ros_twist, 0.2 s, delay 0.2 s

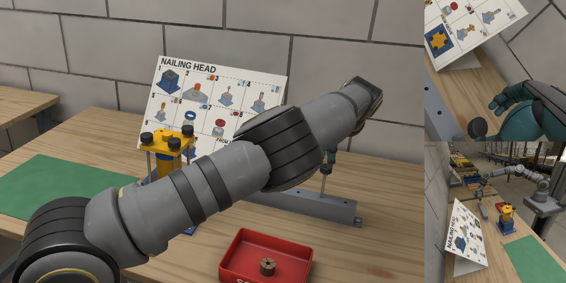R 626 -219 158, 0 0 -100, 96 27 0, 40, tips 12 13 104, 20 66 106, 5 66 105. Base. Camera -177 -264 605, 82 33 -47, 38 -92 0

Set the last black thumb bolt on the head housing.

twist: {linear: {x: -0.003, y: 0.000, z: -0.044}, angular: {x: 0.00, y: 0.00, z: 0.00}}
gripper: {position: 0.025}
thumb: {thumb_x: 0.000, thumb_y: 0.008, thumb_z: 0.000}
index: {index_x: 0.000, index_y: -0.020, index_z: 0.000}
middle: {middle_x: 0.000, middle_y: -0.015, middle_z: 0.000}
cmd_vel: {linear: {x: 0.000, y: 0.000}, angular: {z: 0.00}}
